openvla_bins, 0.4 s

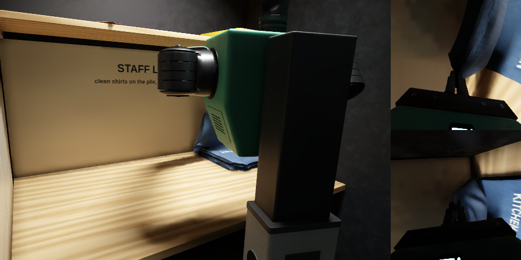R 277 -117 1650, -45 49 75, 34 87 -36, 7. L 83 -108 1526, -46 49 74, 34 87 -36, 5. Base. Camera 493, 4 -98 -21

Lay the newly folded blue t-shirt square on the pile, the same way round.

144 162 109 126 128 127 12 143 162 110 126 128 127 11 128 128 128
